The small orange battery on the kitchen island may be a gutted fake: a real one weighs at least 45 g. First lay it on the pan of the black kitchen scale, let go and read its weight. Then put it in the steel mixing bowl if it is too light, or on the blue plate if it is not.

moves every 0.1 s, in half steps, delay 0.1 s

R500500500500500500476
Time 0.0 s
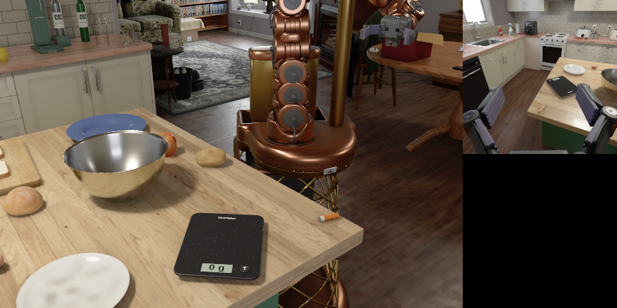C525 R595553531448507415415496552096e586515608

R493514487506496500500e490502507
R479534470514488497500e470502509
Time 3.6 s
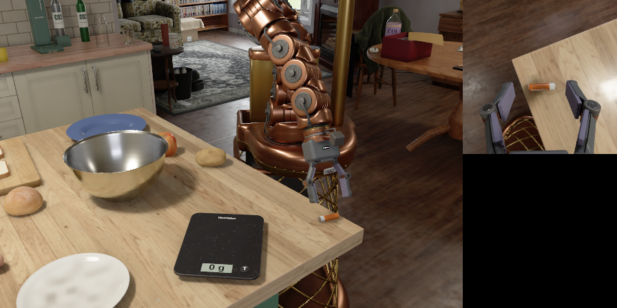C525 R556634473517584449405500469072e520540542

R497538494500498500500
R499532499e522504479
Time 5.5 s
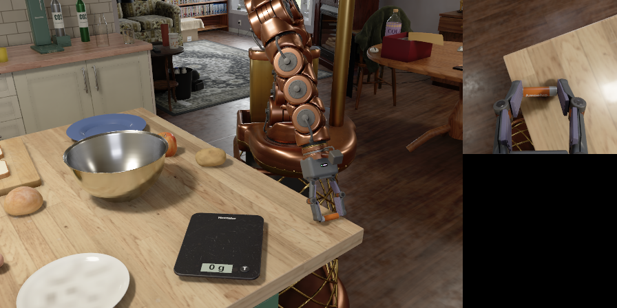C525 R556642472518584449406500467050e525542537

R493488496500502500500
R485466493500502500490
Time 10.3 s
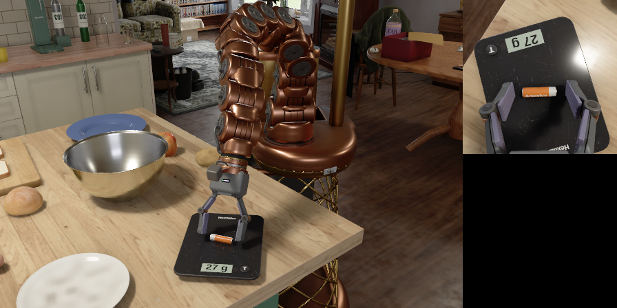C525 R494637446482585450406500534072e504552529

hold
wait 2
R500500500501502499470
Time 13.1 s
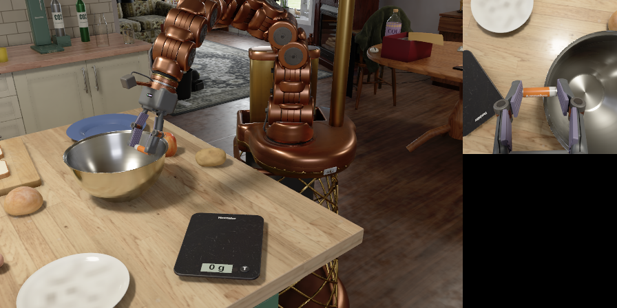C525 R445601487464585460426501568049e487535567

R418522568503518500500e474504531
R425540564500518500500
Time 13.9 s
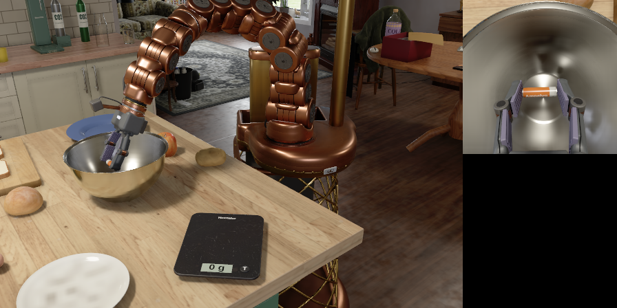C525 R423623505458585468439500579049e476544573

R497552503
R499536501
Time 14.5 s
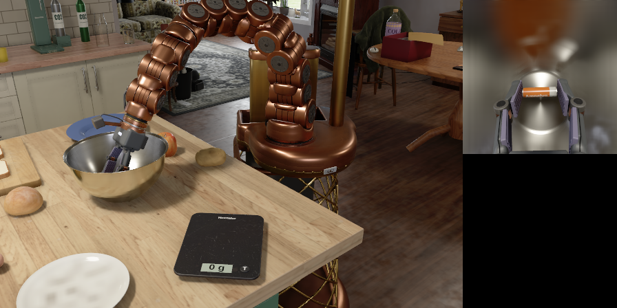C525 R422633506458585467439500579049e473549572

hold
hold
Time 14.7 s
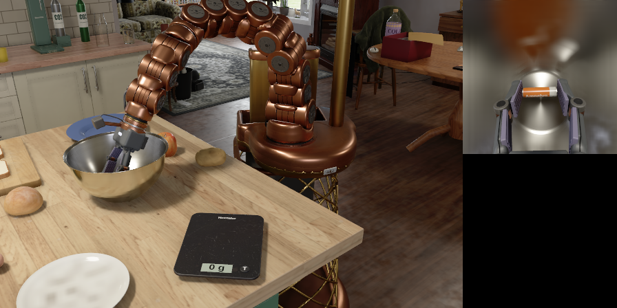C525 R422633506458585468439500579049e473550572

R500500500
R500508500
R500522500
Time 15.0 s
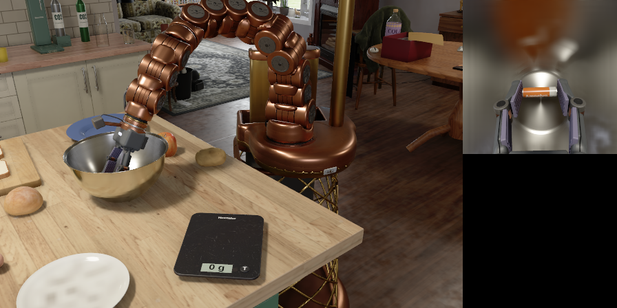C525 R422633506458585467439500579049e473550572

R500530500
R501532501
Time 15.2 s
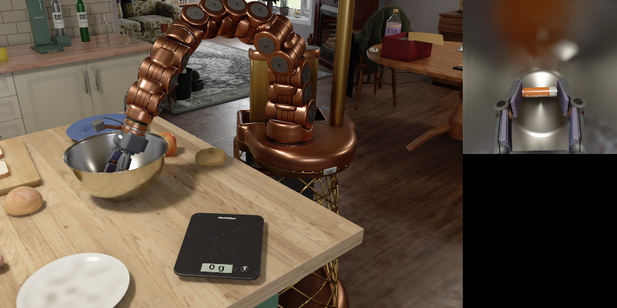C525 R422636505458585467439500579049e472551571

R501526501
R500520500
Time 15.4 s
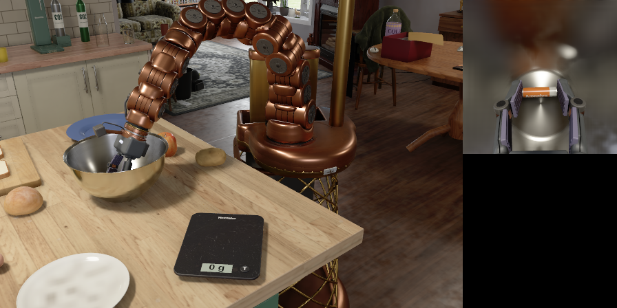C525 R423640506458585467439500579049e472552570

R499510501
hold
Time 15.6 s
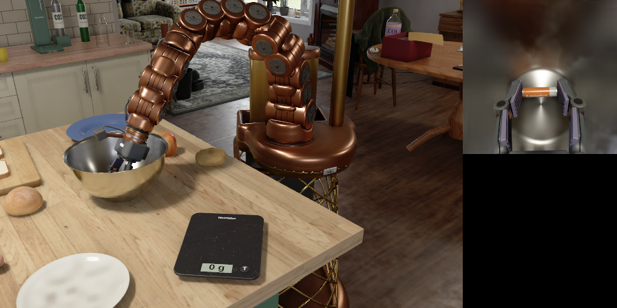C525 R423641506458585468439500579049e471553570

hold
hold
R500500500500500500517
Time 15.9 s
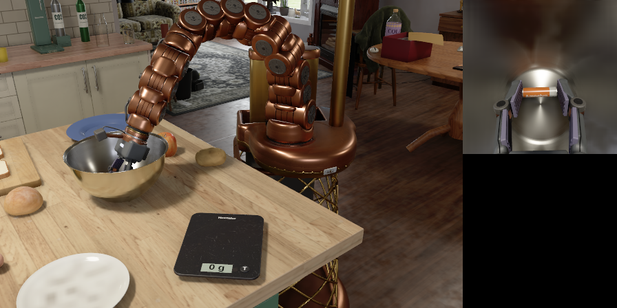C525 R422641506458585468439500579049e471553570

hold
hold
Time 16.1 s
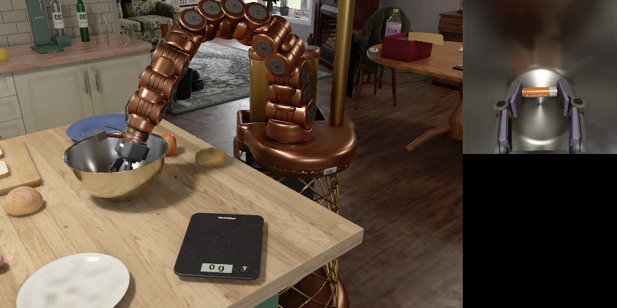C525 R423641506458585468439500579054e471553570

hold
hold
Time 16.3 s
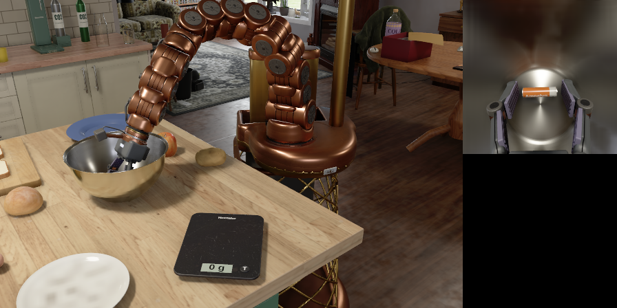C525 R423641506458585468439500579065e471553570

hold
R500482500
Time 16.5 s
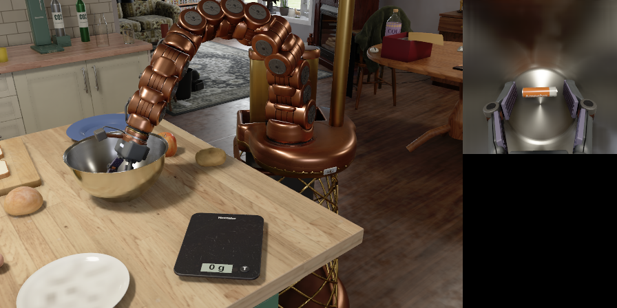C525 R422641506458585468439500579066e471553570

R503450503
R510420507
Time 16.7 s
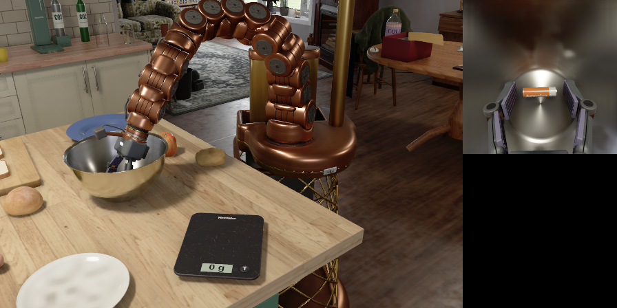C525 R423636506458585467439500579066e472550572

R517404512
R521398513e529454539
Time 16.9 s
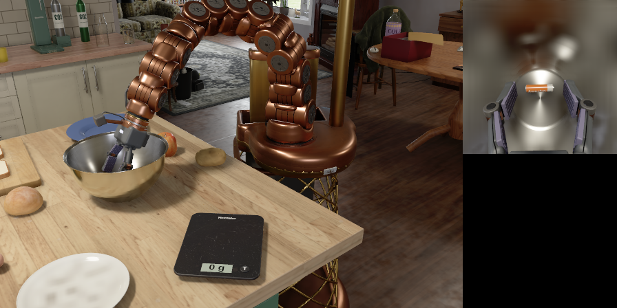C525 R424629507458585467439500579066e474548573

R525404517
R524412516
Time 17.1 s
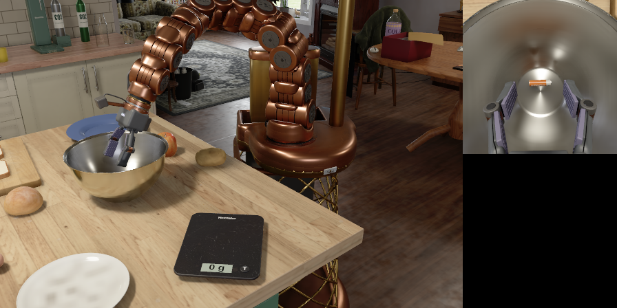C525 R426618508458584467439501579066e477543578

R521424516
R517434514
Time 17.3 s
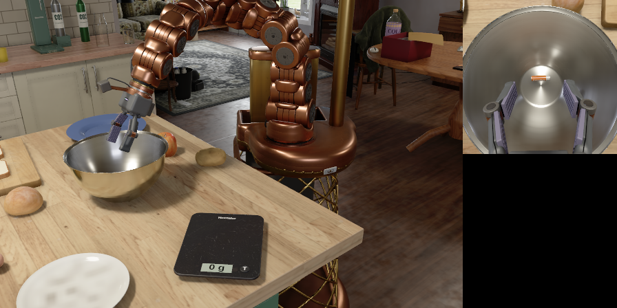C525 R429607511458584467439500579066e481537583

R518450513
R513466507
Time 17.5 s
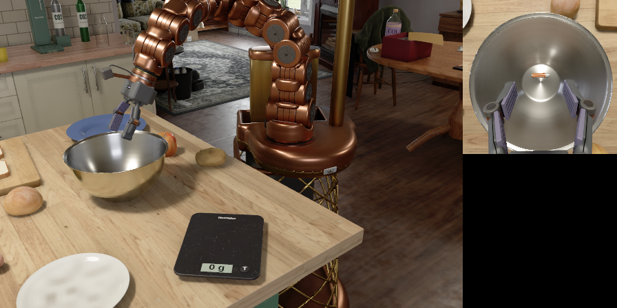C525 R431602512458585467439500579066e483534585

R506484503
R501496501
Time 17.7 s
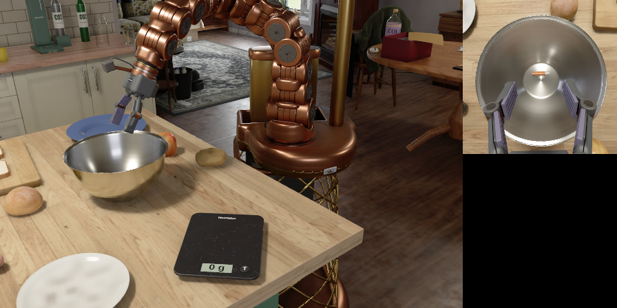C525 R431600513458585467439500579066e484533585

hold
hold
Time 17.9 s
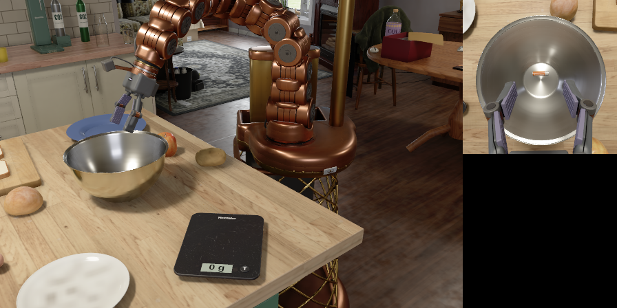C525 R431600513458585467439500579066e484533586

hold
hold
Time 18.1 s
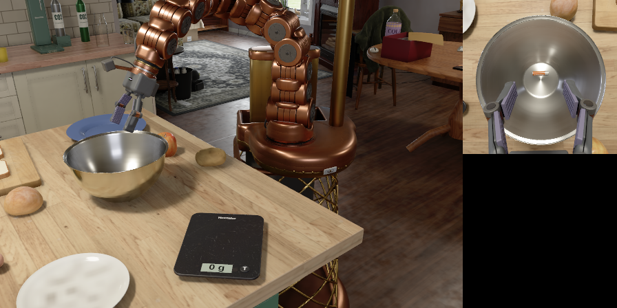C525 R431600513458585467439500579066e484533585

hold
hold
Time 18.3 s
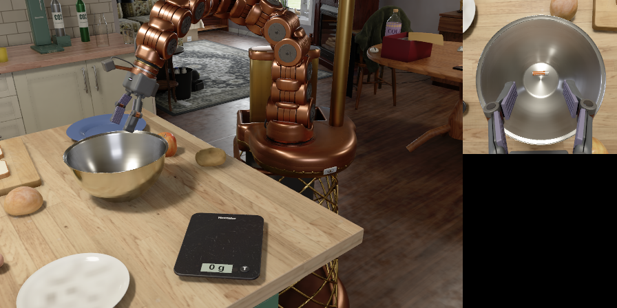C525 R431600513458585467439500579066e484533585

hold
hold
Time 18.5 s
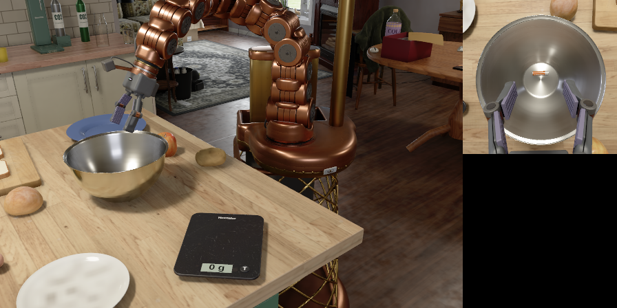C525 R431600513458585467439500579066e484533585

done
